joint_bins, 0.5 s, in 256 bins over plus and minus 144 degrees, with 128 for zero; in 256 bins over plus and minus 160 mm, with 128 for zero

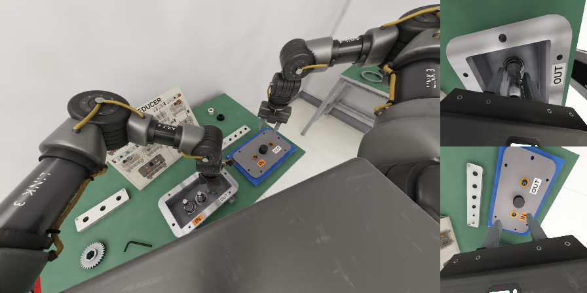R joints 111 56 -120 121 -74 4 15, 430 -380 187, 0 0 -100, -68 -73 0, 52. L joints 87 -18 -113 100 -68 -7 110, 330 -82 63, 0 0 -100, -99 13 0, 40. Torso joints 803. Base. Camera 117 -28 667, 53 -22 -82, -38 -92 0

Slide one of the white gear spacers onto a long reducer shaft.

128 128 128 128 128 128 128 120 134 130 133 134 125 133 133 92 128 128 128 128
